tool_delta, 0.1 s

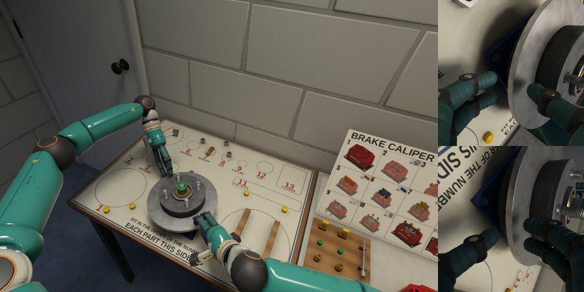R -17 628 345, -41 58 70, -31 -82 49, 26, tips 0 -22 145, 12 21 146, -12 21 146. L -145 627 552, 36 73 -58, 39 -68 -62, 31, tips 0 25 146, 12 -23 147, -12 -23 147. Base. Camera 710, 3 67 74, 100 -5 0

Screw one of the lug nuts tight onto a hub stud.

R498508484503501500503t500498500i500501500m500501500 L500511486501502497498t500498500i500500499m500500499 B500500500
